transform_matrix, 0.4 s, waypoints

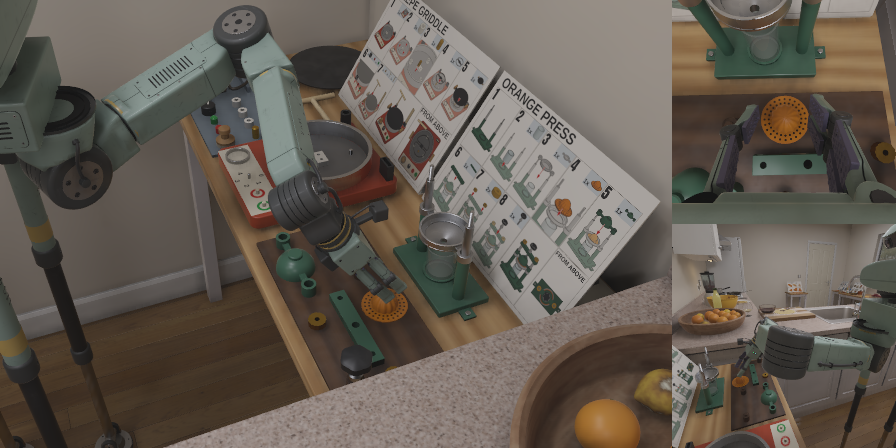R 721 -140 83, 56 15 -82, 25 -97 -1, 58. Base. Camera 529 -994 947, 10 75 -65, 99 -12 1
matrix: 0.792 0.249 0.557 0.721 0.200 -0.968 0.149 -0.140 0.577 -0.007 -0.817 0.083; gripper: 0.058
base: 0.000 0.000 0.000

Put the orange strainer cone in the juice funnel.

matrix: 0.792 0.250 0.556 0.725 0.202 -0.968 0.148 -0.139 0.576 -0.005 -0.818 0.042; gripper: 0.057
